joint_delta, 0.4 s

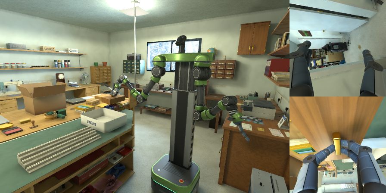R joints 83 27 110 16 -93 -159, 238 -750 207, 42 2 -91, -5 100 0, 9, tips 0 -14 143, 12 13 145, -12 13 145. L joints 56 0 133 0 -101 0, 368 636 197, 55 78 -31, -18 -25 -95, 126, tips 0 75 145, 12 -74 147, -12 -74 147. Torso joints 612. Base. Camera 1443 620 587, -78 -58 -22, -60 80 1

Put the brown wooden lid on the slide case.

R505472481503543484491t500525488i500475486m500477488 L500500499501500500500 B500500500
